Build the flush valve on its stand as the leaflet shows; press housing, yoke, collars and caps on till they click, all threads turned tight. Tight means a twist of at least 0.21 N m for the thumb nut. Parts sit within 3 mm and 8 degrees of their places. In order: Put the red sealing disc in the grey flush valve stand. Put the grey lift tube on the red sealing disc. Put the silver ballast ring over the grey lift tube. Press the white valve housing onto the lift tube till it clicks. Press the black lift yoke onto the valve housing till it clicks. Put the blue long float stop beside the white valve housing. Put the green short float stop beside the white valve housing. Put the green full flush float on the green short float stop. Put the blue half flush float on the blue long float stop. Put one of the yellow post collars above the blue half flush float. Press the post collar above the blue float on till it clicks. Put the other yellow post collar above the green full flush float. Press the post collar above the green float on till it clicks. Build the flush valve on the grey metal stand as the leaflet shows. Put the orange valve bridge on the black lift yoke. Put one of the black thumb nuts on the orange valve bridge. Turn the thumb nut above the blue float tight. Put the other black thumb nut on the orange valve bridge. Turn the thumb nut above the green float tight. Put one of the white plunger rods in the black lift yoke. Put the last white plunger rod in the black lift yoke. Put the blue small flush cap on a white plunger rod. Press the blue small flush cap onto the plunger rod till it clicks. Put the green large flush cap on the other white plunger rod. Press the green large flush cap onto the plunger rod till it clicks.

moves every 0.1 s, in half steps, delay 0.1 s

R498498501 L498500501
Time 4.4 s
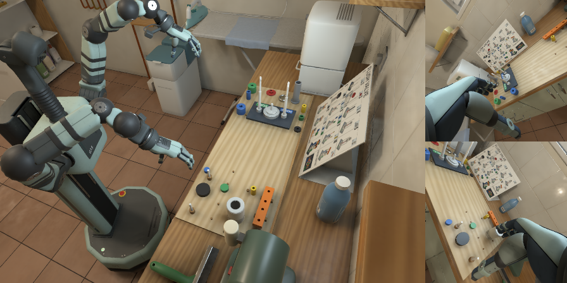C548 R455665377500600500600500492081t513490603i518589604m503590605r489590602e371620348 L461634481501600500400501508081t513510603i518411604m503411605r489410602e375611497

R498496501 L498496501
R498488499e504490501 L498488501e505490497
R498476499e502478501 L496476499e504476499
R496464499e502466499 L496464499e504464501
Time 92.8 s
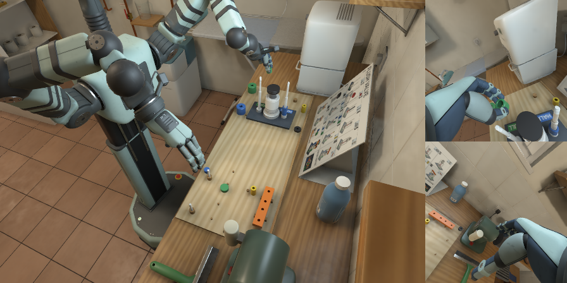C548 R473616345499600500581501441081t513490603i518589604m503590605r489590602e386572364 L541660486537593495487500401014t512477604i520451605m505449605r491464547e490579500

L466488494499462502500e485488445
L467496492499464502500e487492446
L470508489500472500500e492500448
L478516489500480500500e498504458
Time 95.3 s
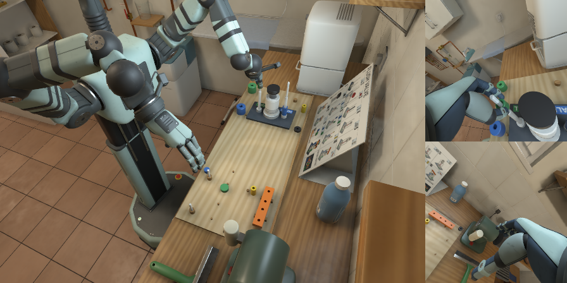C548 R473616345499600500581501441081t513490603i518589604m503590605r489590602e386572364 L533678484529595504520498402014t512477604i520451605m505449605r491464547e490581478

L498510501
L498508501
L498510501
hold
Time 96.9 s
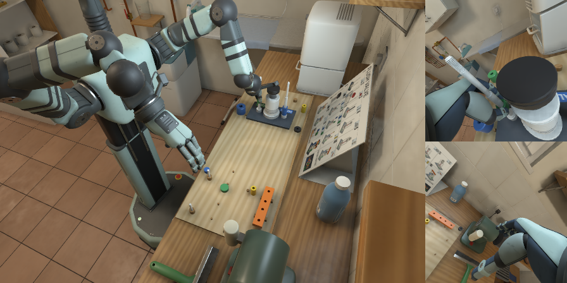C548 R473616345499600500581501441081t513490603i518589604m503590605r489590602e385572364 L533699484529595504520498402014t512478604i521452605m505450604r491464547e499595473

L498530501
L497524503
L497514503t502482495i498508497m500506498
Lt502480493i498509496m500507497
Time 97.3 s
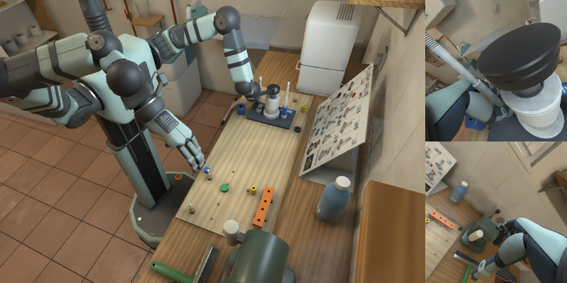C548 R473616345499600500581501441081t513490603i518589604m503590605r489590602e385572364 L533706484530595504520498402014t512478604i520452605m505450604r491464547e501601471

Lt502479493i498510496
hold
Lt502484495i499508497m499506498
Lt500494499i500503499m500502499
L498496501t500501500i500499500m500499500
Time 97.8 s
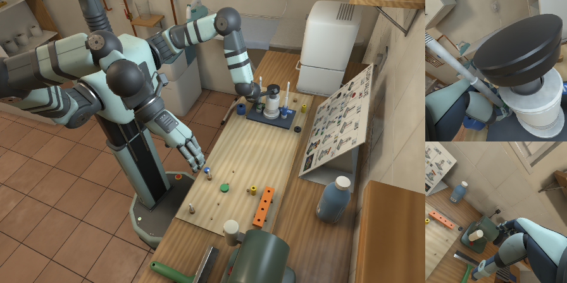C548 R473616345499600500581501441081t513490603i518589604m503590605r489590602e385572364 L533706484530595504520498402014t512478604i520452605m506450604r491464547e501601471

hold
L498494501i499499500m500499500
L491486502t500500499i499499500m500499500
L482478503t500502500i500497500m500497500
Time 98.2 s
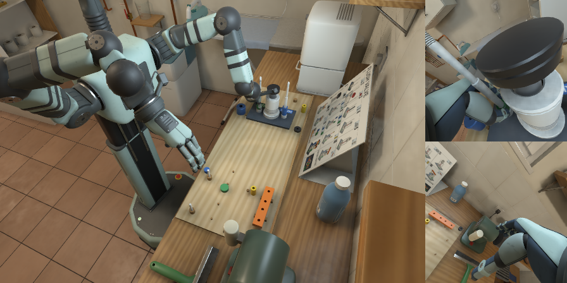C548 R473616345499600500581501441081t513490603i518589604m503590605r489590602e385572364 L532705484530595504520498402019t512481604i520450605m506448605r491464547e500600471

L469476506501500498500t500505499i500490499m500492500r500501502
L457478512501498498500t501509500i500486500m500489501r500501504
L445480523501498496500t501510500i500485500m500487501r500501504
L437484536501498496500t501510500i500487500m500487500r500501505
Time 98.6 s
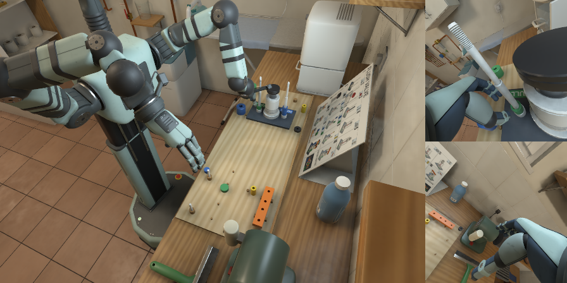C548 R473616345499600500581501441081t513490603i518589604m503590605r489590602e385572364 L526701485531595505521498402034t512486604i520439605m506440605r491465550e499596473

L438488555501496498500t500510500i500489500m499488500r500501504
L444490575501496498500t500511500i500489500m499488500r500501504
L463494589501496496500t500510500i500489500m500489500
L484498595501496496500t500506500
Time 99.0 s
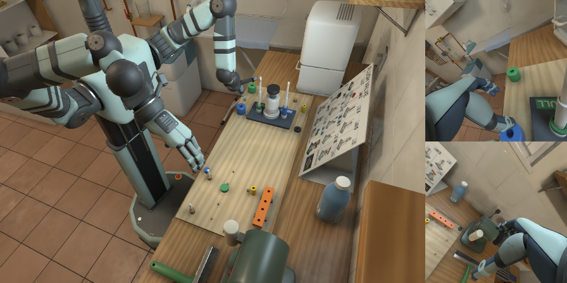C548 R473616345499600500581501441081t513490603i518589604m503590605r489590602e386572364 L513698498533594506523498403061t513498604i520425605m505425605r491466555e498592480

L512500595503496497500t500502500m500496500
L535500587503496497500e509506569
L551502574501496496500
L556504556501496496500
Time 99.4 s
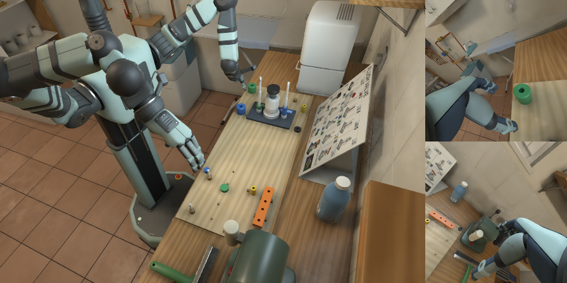C548 R473616346499600500581500441081t513490603i518589604m503590605r489590602e386572364 L517699517535593508526499403070t513502604i520419605m505419605r491466555e500592494

L554506537
L542508519
L523506507
hold
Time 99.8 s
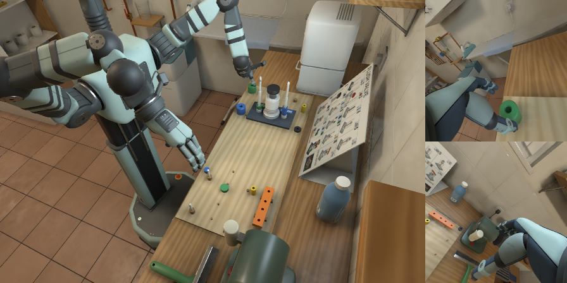C548 R473616346499600500581500441081t513490603i518589604m503590605r489590602e386572365 L528701524536593509527499404070t513502604i520419605m505419605r491466555e501594500

hold
hold
hold
hold
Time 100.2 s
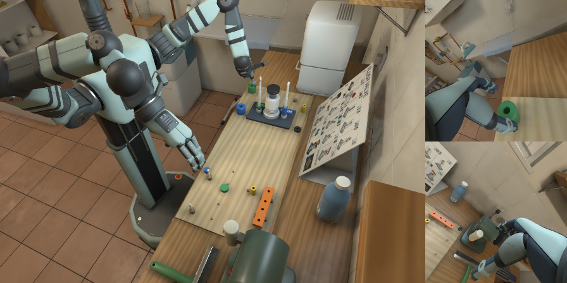C548 R473616346499600500581500441081t513490603i518589604m503590605r489590602e386572365 L528701524536593509527499404070t513502604i520419605m505419605r491466555e502595500

L499498498
L497498497
hold
hold
hold
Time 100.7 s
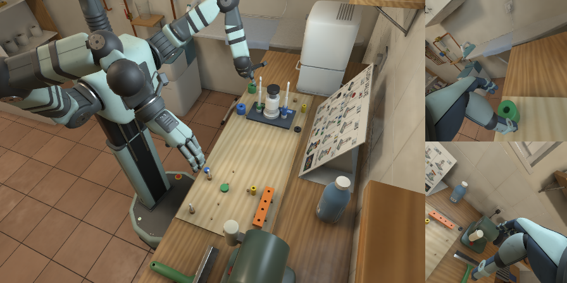C548 R473616346499600500581501441081t513490603i518589604m503590605r489590602e386572365 L528701524536593509527499404070t513502604i520419605m505419605r491466555e502595500

L498514501t500495500i500504500m500503500
L498528501501498498500t500494500i500506500m500505500
L500534500t500494500
L500532500t500494500i500506500m500505500
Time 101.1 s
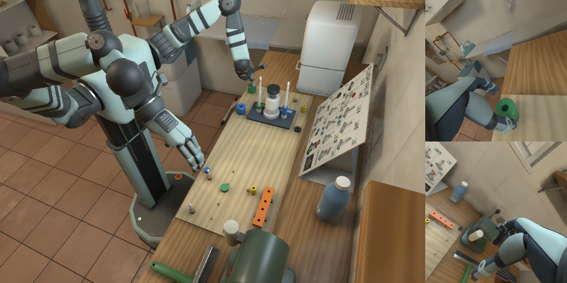C548 R473616346499600500581500441081t513490603i518589604m503590605r489590602e386572365 L528705524537593510528499404062t513498604i520424605m505422605r491466555e503597499

L498526499t500494500i500506500m500505500
L496518501t500494500i500506500m500505500
L496510501t500495500i500505500m500505500
L498506501t500495500i500505500m500505500
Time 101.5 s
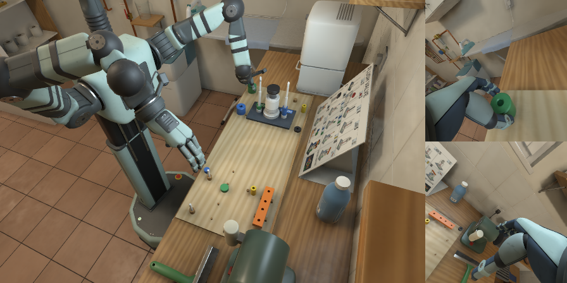C548 R473616346499600500581501441081t513490603i518589604m503590605r489590602e386572365 L528710524537593510528499404050t513492604i520430605m505428605r491466555e505602497

L498502499t500495500i500505500m500505500
Li500505500m500505500
Lt500496500i500505500m500505500
Lt500496500i500505500m500505500
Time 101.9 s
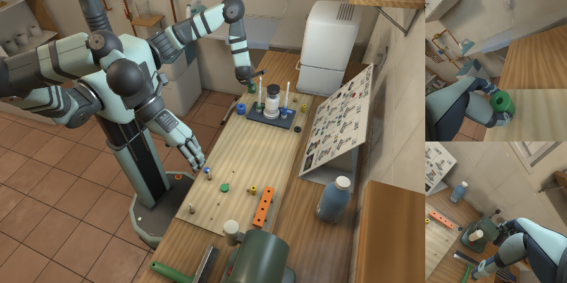C548 R473616346499600500581500441081t513490603i518589604m503590605r489590602e386572365 L528711524537593510528499404040t513487604i520436605m505434606r491466555e506603497

Lt500501500i501500500m500501500
Lt500492499i500503500m500503499r500500499
Lt501483497i499506499m500507498r500500497
Lt502477495i499510498m500510497
Li499510498
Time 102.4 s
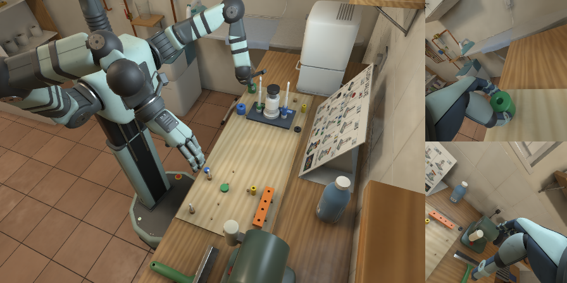C548 R473616346499600500581500441081t513490603i518589604m503590605r489590602e386572365 L528711524537593510528499404036t513485604i520437605m505436605r491466554e506603497

Lt502479495i499513497m500512497r500500498
L498496501t502479495r500500498
L498478501r500500498
L497456503t502478495r500500498
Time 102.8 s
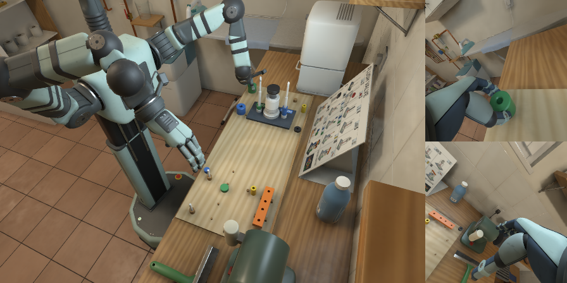C548 R473616346499600500581501441081t513490603i518589604m503590605r489590602e386572365 L528710524537593510528499404035t513485604i520438605m505437605r491466551e505602498

L498436501
L497426495m500510497r500499498
L499416483
L500410471
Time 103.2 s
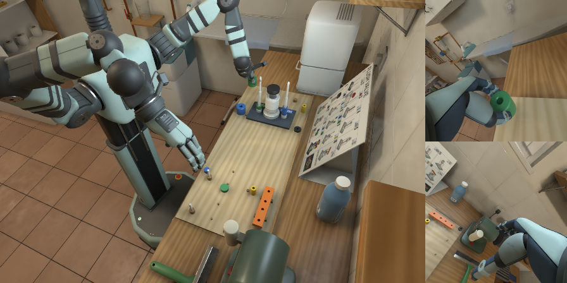C548 R473616346499600500581500441081t513490603i518589604m503590605r489590602e386572365 L528699524537593509528499404035t513485604i520438605m505437605r491466549e501593500

L500408456r500499498
L502412444
L502418438e462458468
L503422434e465466465
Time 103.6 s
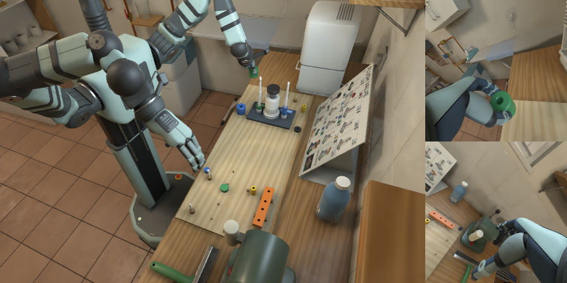C548 R473616346499600500581501441081t513490603i518589604m503590605r489590602e386572365 L529680515537593509527499404035t513485604i520438605m505437605r491464547e491579497

L504426430e464470460
L504428428e464474454
L504430428e467480451
L503432426e460482436
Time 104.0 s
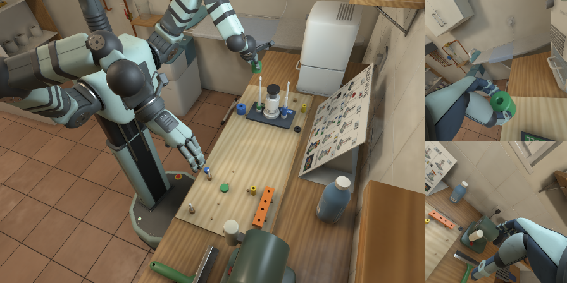C548 R473616345499600500581501441081t513490603i518589604m503590605r489590602e386572364 L531664501537593510527499404035t513485604i520438605m505437605r491464547e482572489

L503446428e461490426
L503466432
L503500455
L501528482
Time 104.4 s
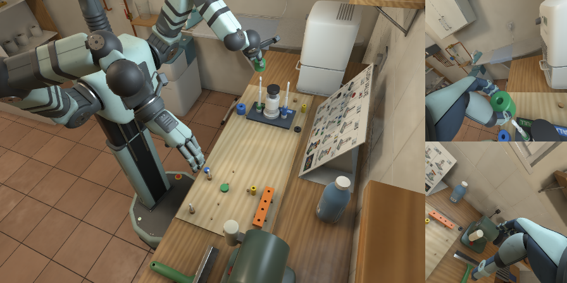C548 R473616345499600500581500441081t513490603i518589604m503590605r489590602e386572364 L532653485537593510527500404035t513485604i520438605m505437605r491464547e475569476

L500526500
hold
L497500503
L498498501
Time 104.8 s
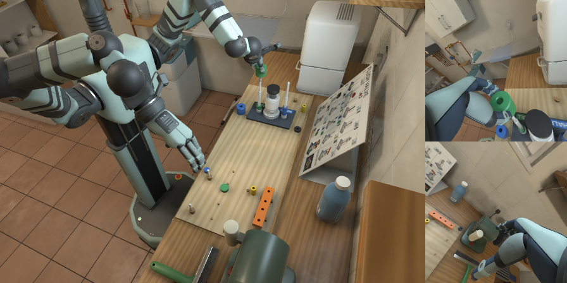C548 R473616345499600500581501441081t513490603i518589604m503590605r489590602e386572364 L533657483536593510527500404035t513485604i520438605m505437605r491464547e477571474

hold
L499502502499502502500
L499506504
L499518504499500502500
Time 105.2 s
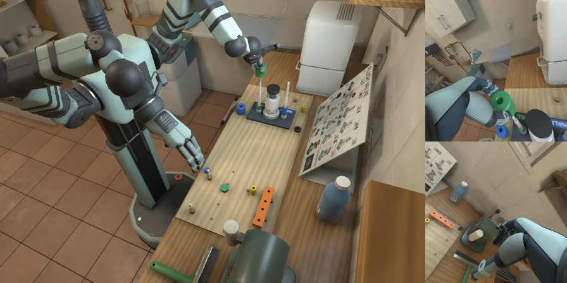C548 R472616345499600500581500441081t513490603i518589604m503590605r489590602e385572364 L533657483536593509527499404035t513485604i520438605m505437605r491464547e477571475

L499530504
L498544501t503478494
L498554501
L498556501
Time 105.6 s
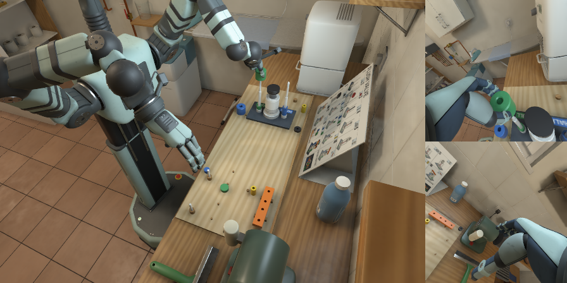C548 R473616345499600500581500441081t513490603i518589604m503590605r489590602e386572364 L533663483535593509527499404035t513485604i520438605m505437605r491464547e481574474

L498552501
L498544501
L497534503
L498520501
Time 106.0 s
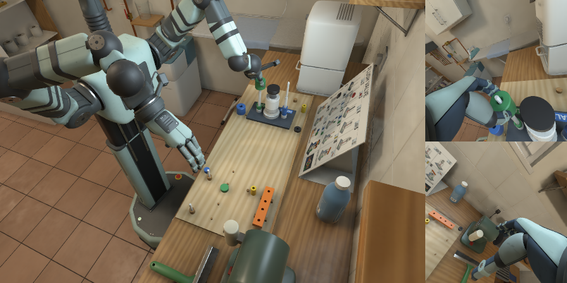C548 R473616345499600500581501441081t513490603i518589604m503590605r489590602e386572364 L533675483535593509527499404035t514485604i520438605m505437605r491464547e486580473

L498510501
L498508501
L498510501
hold
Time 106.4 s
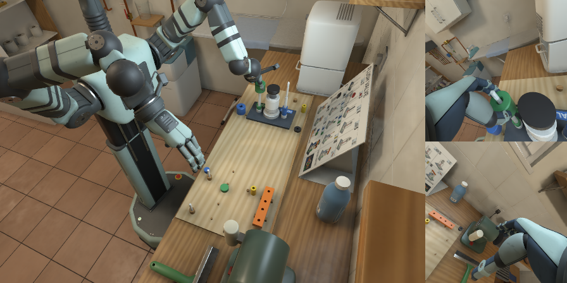C548 R473616345499600500581500441081t513490603i518589604m503590605r489590602e385572364 L533678483535593509527499404035t514485604i520438605m505437605r491464547e488582472

L498502501
hold
hold
L499514502
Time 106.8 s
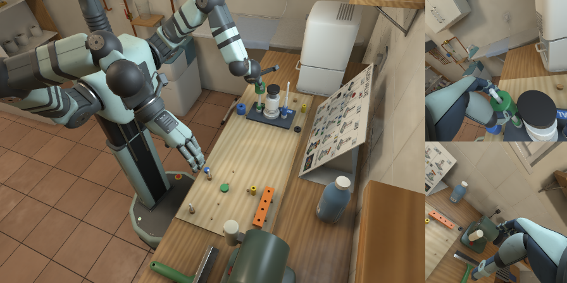C548 R473616345499600500581500441081t513490603i518589604m503590605r489590602e385572364 L532679483535593509527499404035t514485604i520438605m505437605r491464547e489582472

L499530502
L499544502
L499548504
L497546503
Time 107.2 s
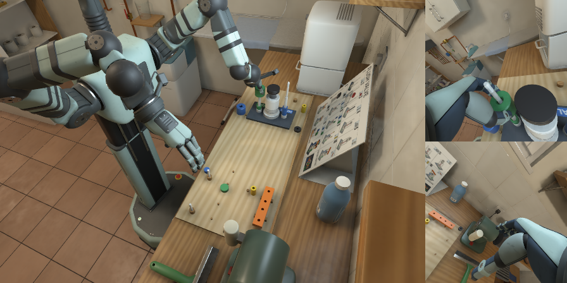C548 R473616345499600500581500441081t513490603i518589604m503590605r489590602e385572364 L532685483535593509527499404035t514485604i520438605m505437605r491464547e491586471

L497542503
L497536503t500477495i498512498
L497528503
L499522504
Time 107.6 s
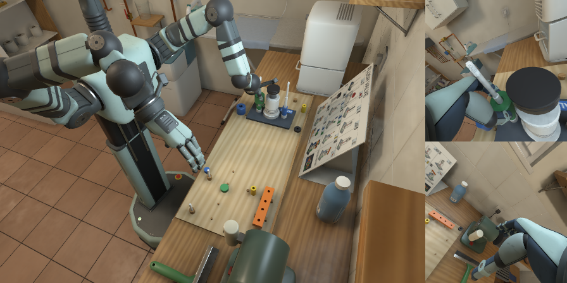C548 R473616345499600500581500441081t513490603i518589604m503590605r489590602e385572364 L532694483535593509527499404035t514485604i520438605m505437605r491464547e495593469

L499520504
hold
L498504501
hold
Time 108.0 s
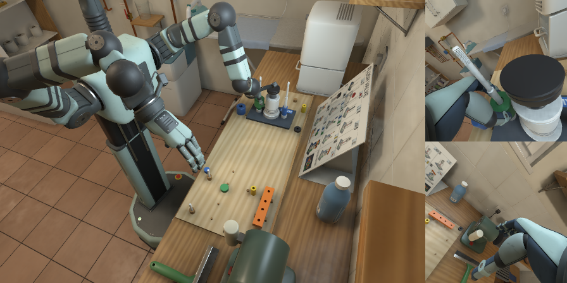C548 R473616345499600500581501441081t513490603i518589604m503590605r489590602e385572364 L532698483535593509527499404035t513486605i520439605m505438605r491464547e497596468

hold
Lt502482496i499508498m500507498
L499498504t500494499i500503499m500502499
L499496504t500501500i500499500m500499500
L499492504
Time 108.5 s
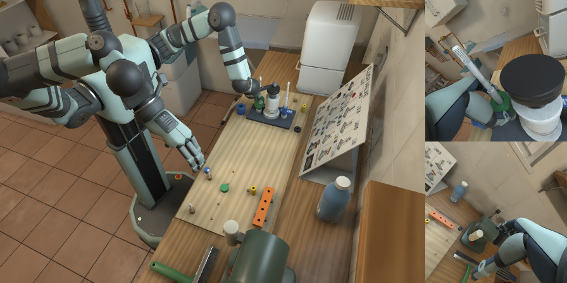C548 R473616345499600500581500441081t513490603i518589604m503590605r489590602e385572364 L532698483535593509527499404037t513487604i520438605m505437605r491464547e497596468

L498480501i500499500m500499500
L498468501t501500500i500499500m500499500
L498454501500502500500t500502500i500497500m500497500
L498444501500506500500t500505500i500493500m500494500r500501502
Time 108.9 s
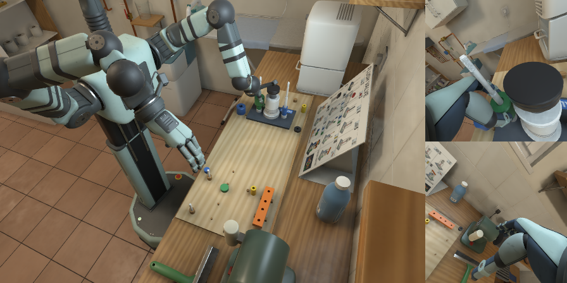C548 R473616345499600500581501441081t513490603i518589604m503590605r489590602e385572364 L532694483535593509527499404040t512488605i520437605m505436605r491464547e495593469

L497440503500516500500t500508500i500491500m500492500r500502505
L496448505500524500500t500505500r500502506
L497466503500518500500t500502500r500501505
Lr500500504
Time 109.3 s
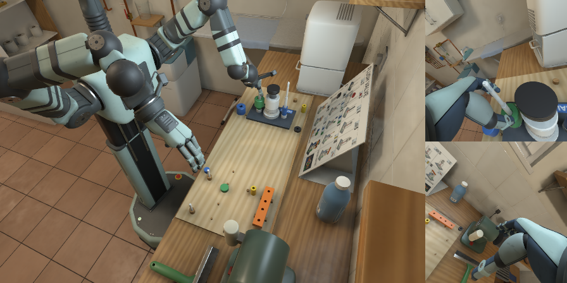C548 R473616345499600500581501441081t513490603i518589604m503590605r489590602e385572364 L532683483536593505517499401054t513495605i520429605m505429605r491466551e490583472

hold
hold
Lr500500501
hold
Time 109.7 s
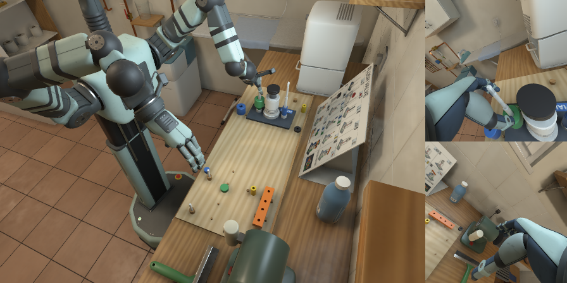C548 R473616345499600500581501441081t513490603i518589604m503590605r489590602e386572364 L532682483536593504514499401055t512495605i520427605m505427605r491466555e489582473

L499500504
hold
hold
hold
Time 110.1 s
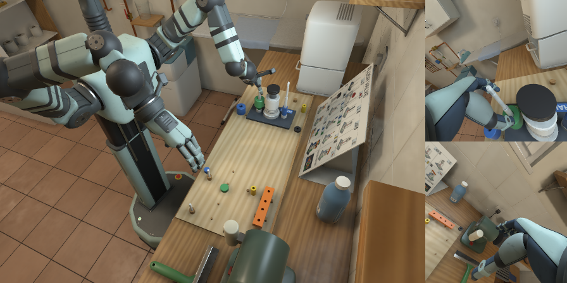C548 R473616345499600500581500441081t513490603i518589604m503590605r489590602e385572364 L532682483536593504514499401055t512495605i520427605m505427605r491466555e489582473

L499472502500512500500t500504500i500496500m500496500
L499446504500524500500t500507500i500492500m500492500
L496440507500530500500t500507500
L495448509500534500500
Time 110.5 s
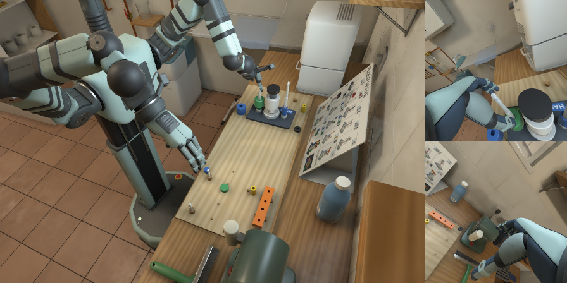C548 R473616345499600500581501441081t513490603i518589604m503590605r489590602e385572364 L533675483536593500503499400064t512499605i520422606m505422605r491466555e485578475

L499452510500538500500
L501454511500538500500
L500456513500536500500
L500456515500536500500
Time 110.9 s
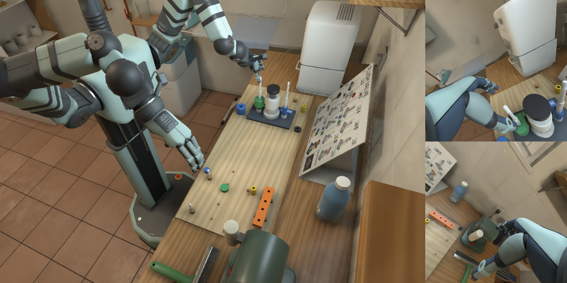C548 R473616345499600500581501441081t513490603i518589604m503590605r489590602e386572364 L533665485535593490476499403070t512502605i520420605m505420605r491466555e477569484

L498454520500536500500
L498460520500536500500e458478565
L498472520500530500500e431472488
L498476520500524500500e407472412
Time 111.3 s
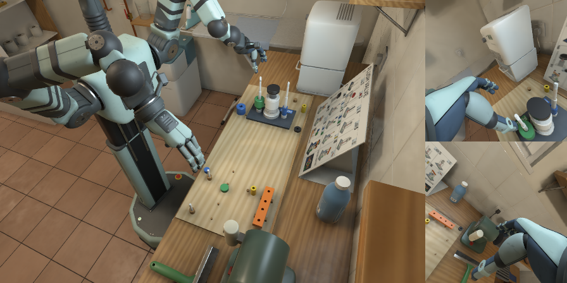C548 R473616346499600500581500441081t513490603i518589604m503590605r489590602e386572364 L533657488531593481451499413070t512502605i520420605m505420605r491466555e468563497

L497472516500522500500e414484395
L495472517498526499500e440496428
L493474529498532499500e460500459
L492482541498536499500e480498490
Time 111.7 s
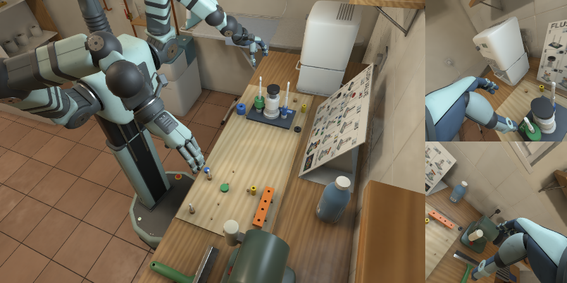C548 R473616345499600500581501441081t513490603i518589604m503590605r489590602e386572365 L532651492528593476436499423070t512502605i520420605m505420605r491466555e451559480

L488494547498536499500e502496515
L483510543498536499500e517496534
L482522534500538500500e530498546
L480532525500538500500e536500554
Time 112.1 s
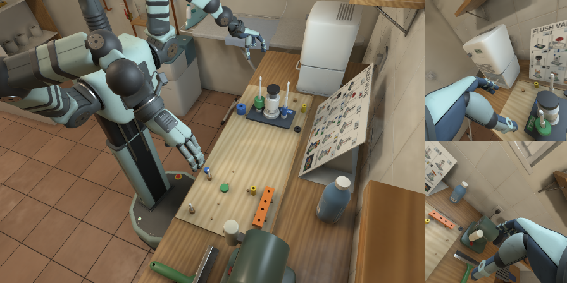C548 R473616346499600500581500441081t513490603i518589604m503590605r489590602e386572364 L529651501522592468418500442070t512502605i520420605m505420605r491466555e449558482

L480536517500538500500e541504560
L478540510500538500500e543508561
L478540504500536500500e544512555
L479540500500536500500e548516550
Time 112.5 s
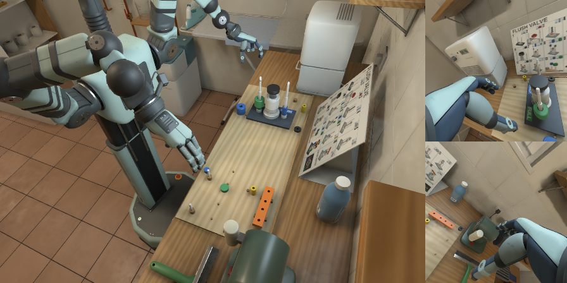C548 R473616345499600500581501441081t513490603i518589604m503590605r489590602e386572364 L525659503513592464406500467070t512502605i520420605m505420605r491466555e457559495

L480540496500538500500e552522544
L481540492500538500500e552526536
L481540488500536500500e552528528
L482538484500538500500e556532523
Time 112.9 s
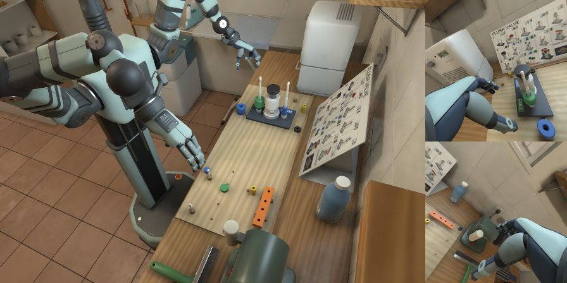C548 R473616346499600500581500441081t513490603i518589604m503590605r489590602e386572364 L521669502502593462400500496070t512502605i520420605m505420605r491466555e470565506

L482536482500538500500e556534516
L483536480500536500500e554536508
L483538478500536500500e554540501
L484536477500538500500e554542495
